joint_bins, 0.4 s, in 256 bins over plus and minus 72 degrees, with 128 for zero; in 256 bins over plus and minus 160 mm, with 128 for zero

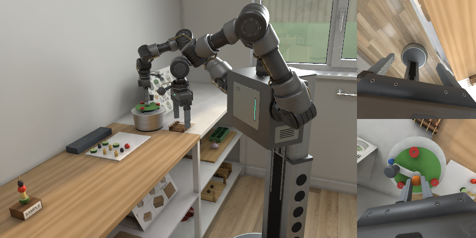R joints -25 126 -3 80 -64 37 102, 411 -679 190, 0 0 -100, 10 99 0, 23. L joints 154 -1 -138 105 -26 51 -161, 453 56 299, 0 0 -100, 0 -100 0, 110. Torso joints 730. Base. Camera 856 1183 743, -31 -89 -34, -94 34 -4

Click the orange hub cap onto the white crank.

127 127 128 128 129 127 128 0 128 128 128 128 128 128 128 255 128 128 128 128
